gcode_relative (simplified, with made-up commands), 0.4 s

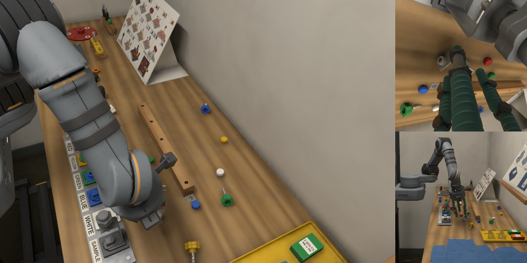R 408 -142 62, 18 38 -91, -91 42 0, 51. Base. Camera 318 -529 672, 36 63 -69, 89 -46 4

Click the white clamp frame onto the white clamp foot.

G91 G1 X2.8 Y5.7 Z-13.6 A0.0 B0.0 C0.0 S19.5
